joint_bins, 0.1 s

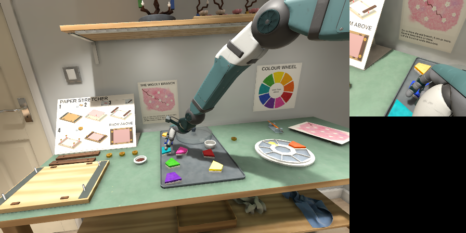R joints -4 75 66 -8 45, 805 87 51, 26 45 -86, 86 -51 0, 37, tips 15 11 125, 15 82 126, 6 44 74. Torso joints 744. Base. Camera 212 423 406, 79 -53 -31, -57 -82 -6

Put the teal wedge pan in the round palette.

128 129 127 128 128 97 128 128 128 128 128 128 128 128 128 128 128 128 128
